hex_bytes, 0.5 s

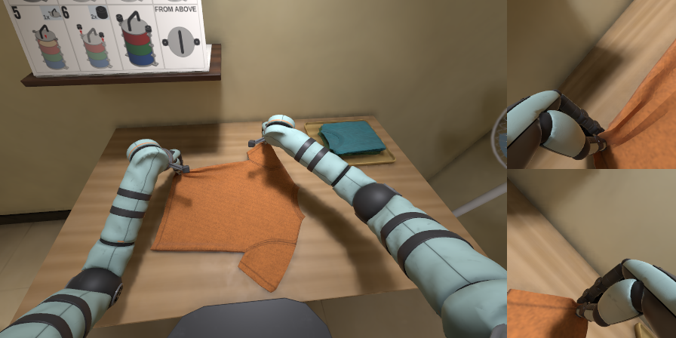R 53 496 538, -2 98 20, -9 -21 97, 0, tips 14 33 105, 18 41 105, 4 40 106. L -245 519 411, 0 100 3, 9 3 -100, 0, tips 12 -31 105, 18 -42 105, 2 -41 105. Base. Head -5 42. Camera 1333, 1 78 63, 100 -1 0

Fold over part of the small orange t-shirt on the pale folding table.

7F28EE895875804801FFF8008008008008008008008008008056FF8227897FD7FFFFF800800800800800800800800800800800800800800
